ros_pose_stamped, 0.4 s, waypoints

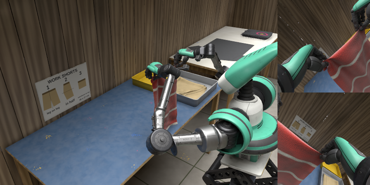R 498 -122 442, 52 5 -85, 85 9 52, 1, tips 14 36 125, 22 51 126, 2 53 127, -13 47 122, -28 49 110. L 504 101 447, 47 -23 -85, -77 37 -52, 0, tips 17 -37 124, 22 -52 126, 2 -50 126, -12 -47 122, -28 -49 109. Base. Camera -184 1083 1035, 55 -67 -50, -79 -62 -3
right_pose: {position: {x: 0.4980, y: -0.1217, z: 0.4422}, orientation: {x: 0.646, y: 0.714, z: 0.197, w: 0.183}}
right_gripper: {position: 0.0008}
right_thumb: {thumb_x: 0.0144, thumb_y: 0.0358, thumb_z: 0.1247}
right_index: {index_x: 0.0217, index_y: 0.0508, index_z: 0.1258}
right_middle: {middle_x: 0.0017, middle_y: 0.0526, middle_z: 0.1267}
right_ring: {ring_x: -0.0128, ring_y: 0.0469, ring_z: 0.1217}
right_little: {little_x: -0.0281, little_y: 0.0492, little_z: 0.1095}
left_pose: {position: {x: 0.5036, y: 0.1009, z: 0.4471}, orientation: {x: -0.511, y: 0.815, z: -0.231, w: 0.145}}
left_gripper: {position: 0.0000}
left_thumb: {thumb_x: 0.0168, thumb_y: -0.0374, thumb_z: 0.1240}
left_index: {index_x: 0.0224, index_y: -0.0524, index_z: 0.1263}
left_middle: {middle_x: 0.0015, middle_y: -0.0496, middle_z: 0.1259}
left_ring: {ring_x: -0.0122, ring_y: -0.0469, ring_z: 0.1218}
left_little: {little_x: -0.0281, little_y: -0.0492, little_z: 0.1088}
base: {forward: 0.0000, left: 0.0000, turn_left: 0.000}

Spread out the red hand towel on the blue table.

right_pose: {position: {x: 0.5267, y: -0.1220, z: 0.4078}, orientation: {x: 0.649, y: 0.716, z: 0.189, w: 0.172}}
right_gripper: {position: 0.0000}
right_thumb: {thumb_x: 0.0205, thumb_y: 0.0779, thumb_z: 0.1015}
right_index: {index_x: 0.0179, index_y: 0.0258, index_z: 0.1127}
right_middle: {middle_x: 0.0051, middle_y: 0.0381, middle_z: 0.1190}
right_ring: {ring_x: -0.0127, ring_y: 0.0468, ring_z: 0.1217}
right_little: {little_x: -0.0280, little_y: 0.0492, little_z: 0.1095}
left_pose: {position: {x: 0.5320, y: 0.1009, z: 0.4126}, orientation: {x: -0.513, y: 0.818, z: -0.220, w: 0.139}}
left_thumb: {thumb_x: 0.0203, thumb_y: -0.0760, thumb_z: 0.1022}
left_index: {index_x: 0.0178, index_y: -0.0256, index_z: 0.1124}
left_middle: {middle_x: 0.0055, middle_y: -0.0371, middle_z: 0.1190}
left_ring: {ring_x: -0.0122, ring_y: -0.0470, ring_z: 0.1218}
left_little: {little_x: -0.0280, little_y: -0.0492, little_z: 0.1088}
base: {forward: -0.0001, left: -0.0001, turn_left: 0.000}
